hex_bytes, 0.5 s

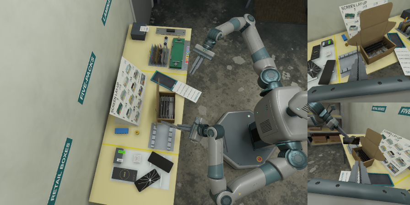R 162 1133 605, -51 50 -70, -81 0 59, 6. L 67 1182 262, -66 70 27, 38 0 93, 2. Base. Camera 1360, -7 94 34, 100 7 0

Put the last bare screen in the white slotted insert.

800800800800800800EFB92389C7AC4D480CB0DFFD800800800
